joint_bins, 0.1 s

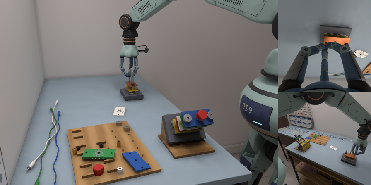R joints 50 60 59 4 59 -116, 423 -508 106, 0 0 -100, 43 90 0, 6, tips 0 -7 146, 12 6 147, -11 6 147. Torso joints 320. Base. Camera 708 654 405, -26 -91 -32, -96 28 0

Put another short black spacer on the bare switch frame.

128 130 128 128 126 128 0 128 128 128 128 128 128 128 128 128 128 128 128 128
